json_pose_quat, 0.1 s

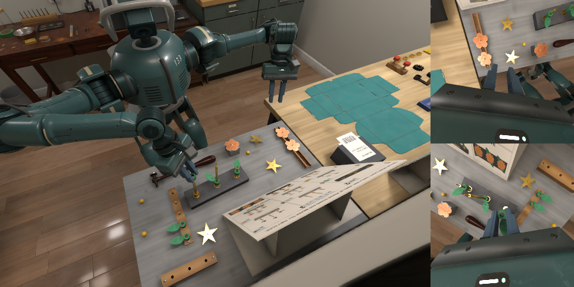R 469 -134 159, 32 19 -93, 50 -87 0, 17. L 420 273 192, 27 -22 -93, -63 -77 0, 22. Base. Camera 749 -252 694, -49 36 -79, 62 78 -2
{"right": {"position": [0.469, -0.134, 0.159], "rotation": [0.050, -0.949, -0.252, -0.181], "gripper": 0.017}, "left": {"position": [0.420, 0.273, 0.192], "rotation": [0.060, 0.926, -0.331, 0.170], "gripper": 0.022}, "base": [0.000, 0.000, 0.000]}

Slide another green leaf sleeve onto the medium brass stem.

{"right": {"position": [0.469, -0.135, 0.155], "gripper": 0.010}}
